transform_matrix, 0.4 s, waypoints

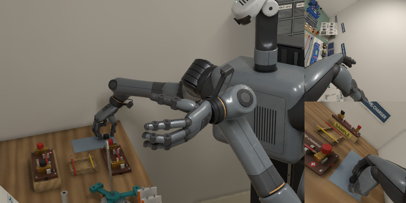R -27 -790 807, 0 0 -100, 83 -55 0, 32, tips 17 22 124, 26 71 125, 6 71 125, -13 40 67. L 527 -11 1339, 59 -79 17, -81 -55 23, 96, tips 17 13 122, 29 -106 123, 6 -107 125, -18 -107 121. Base. Camera 1267 659 1819, -68 -61 -41, -65 76 -6
right matrix: 0.551 0.835 0.002 -0.027 0.835 -0.551 -0.002 -0.790 -0.001 0.003 -1.000 0.807; gripper: 0.032; thumb: 0.017 0.022 0.124; index: 0.026 0.071 0.125; middle: 0.006 0.071 0.125; ring: -0.013 0.040 0.067
left matrix: 0.085 -0.805 0.587 0.527 0.272 -0.548 -0.791 -0.011 0.959 0.227 0.173 1.339; gripper: 0.096; thumb: 0.017 0.013 0.122; index: 0.029 -0.106 0.123; middle: 0.006 -0.107 0.125; ring: -0.018 -0.107 0.121
base: 0.000 0.000 0.000

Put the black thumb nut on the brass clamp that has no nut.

right matrix: 0.551 0.834 0.001 -0.028 0.834 -0.551 -0.002 -0.790 -0.002 0.002 -1.000 0.804; gripper: 0.028; thumb: 0.017 0.025 0.124; index: 0.026 0.068 0.125; middle: 0.006 0.067 0.125; ring: -0.013 0.040 0.066
left matrix: 0.085 -0.805 0.587 0.527 0.273 -0.548 -0.791 -0.010 0.958 0.227 0.173 1.339
